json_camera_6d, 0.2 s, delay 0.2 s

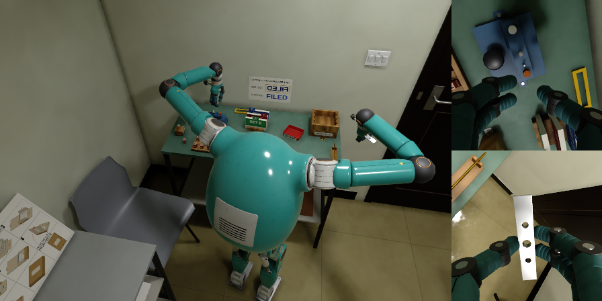R 668 -72 1498, 40 27 87, 69 -72 -9, 13, tips 0 -16 145, 12 14 147, -12 15 147. L -44 -280 1815, 3 60 80, 54 -69 49, 22, tips 0 20 146, 12 -19 146, -12 -19 146. Base. Camera 1257, -4 -71 -70
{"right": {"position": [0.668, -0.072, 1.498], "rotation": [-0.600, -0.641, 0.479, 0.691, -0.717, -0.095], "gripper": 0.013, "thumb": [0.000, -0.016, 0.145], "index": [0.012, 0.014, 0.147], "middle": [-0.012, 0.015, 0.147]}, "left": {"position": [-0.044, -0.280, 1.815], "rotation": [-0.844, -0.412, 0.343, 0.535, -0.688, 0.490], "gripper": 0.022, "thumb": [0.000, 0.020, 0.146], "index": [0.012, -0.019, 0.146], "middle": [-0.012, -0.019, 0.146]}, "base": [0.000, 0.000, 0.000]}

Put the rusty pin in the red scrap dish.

{"right": {"position": [0.668, -0.073, 1.497], "rotation": [-0.600, -0.641, 0.478, 0.690, -0.717, -0.095], "gripper": 0.000, "thumb": [0.000, -0.006, 0.141], "index": [0.012, 0.006, 0.145], "middle": [-0.012, 0.008, 0.144]}, "left": {"position": [-0.044, -0.270, 1.829], "rotation": [-0.992, -0.070, 0.106, 0.123, -0.747, 0.653], "gripper": 0.022, "thumb": [0.000, 0.020, 0.146], "index": [0.012, -0.019, 0.147], "middle": [-0.012, -0.019, 0.147]}, "base": [0.000, 0.000, 0.000]}
